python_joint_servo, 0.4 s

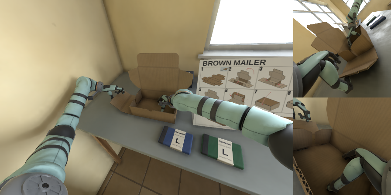R joints 103 10 -90 56 90 -31 65, 589 224 16, -17 44 -88, 88 46 7, 81, tips 13 -9 102, 18 88 105, 3 90 105. L joints 35 59 18 65 136 -104 -35, 551 474 58, 24 -32 -91, -54 74 -40, 30, tips 15 -10 91, 13 -69 91, 5 -37 62. Torso joints 143. Base. Head 29 28. Camera 207 44 460, 63 42 -65, 46 -88 -12
right.servo_j([1.805, 0.179, -1.564, 0.974, 1.565, -0.547, 1.131])
right.gripper.move(0.081)
right.move_thumb(0.013, -0.009, 0.102)
right.move_index(0.018, 0.088, 0.105)
right.move_middle(0.003, 0.090, 0.105)
left.servo_j([0.605, 1.030, 0.322, 1.141, 2.367, -1.819, -0.614])
left.gripper.move(0.030)
left.move_thumb(0.015, -0.010, 0.091)
left.move_index(0.013, -0.069, 0.091)
left.move_middle(0.005, -0.037, 0.062)
torso.move(0.143)
base.move(0.000, 0.000, 0.000)
head.move(0.499, 0.480)

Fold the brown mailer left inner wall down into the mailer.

right.servo_j([1.781, 0.149, -1.552, 0.921, 1.628, -0.577, 1.067])
right.gripper.move(0.070)
right.move_thumb(0.007, -0.005, 0.102)
right.move_index(0.018, 0.089, 0.104)
right.move_middle(-0.003, 0.080, 0.107)
left.servo_j([0.635, 1.044, 0.285, 1.092, 2.346, -1.842, -0.618])
left.move_thumb(0.014, -0.009, 0.091)
torso.move(0.142)
